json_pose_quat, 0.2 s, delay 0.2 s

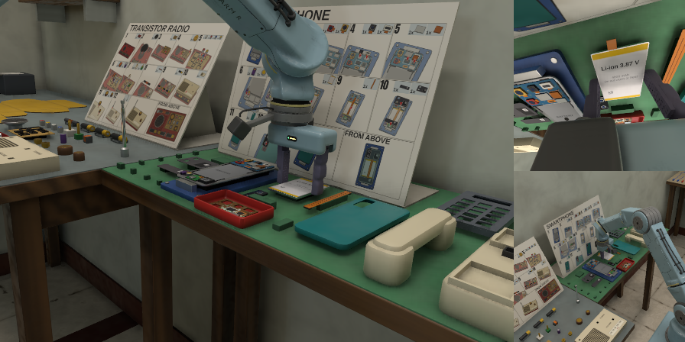R 623 -172 21, 0 0 -100, 0 -100 0, 57. Camera 104 -597 222, 70 66 -28, 69 -72 4
{"arm": {"position": [0.623, -0.172, 0.021], "rotation": [0.001, -1.000, -0.001, 0.001], "gripper": 0.057}}

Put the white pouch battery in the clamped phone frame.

{"arm": {"position": [0.622, -0.170, 0.033], "rotation": [0.001, -1.000, 0.000, 0.002], "gripper": 0.047}}
